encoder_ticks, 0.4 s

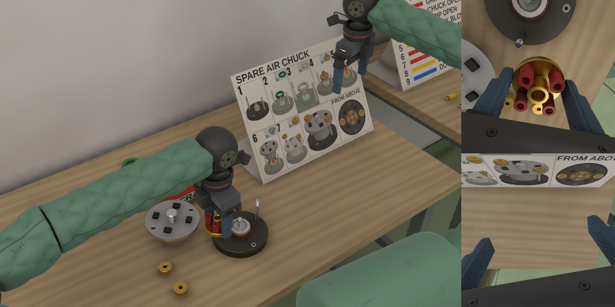R joints 18 110 1 103 113 -104 13, 532 -680 245, 0 0 -100, 0 -100 0, 110. L joints 109 14 -85 114 110 -91 -3, 524 -166 123, 0 0 -100, -97 24 0, 58. Torso joints 447. Camera -40 418 986, 52 -57 -64, -75 -67 -1
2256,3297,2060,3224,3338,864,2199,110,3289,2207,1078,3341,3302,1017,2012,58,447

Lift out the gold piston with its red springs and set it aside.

2257,3296,2059,3223,3337,864,2198,110,3248,2263,1040,3420,3249,1046,2022,50,447
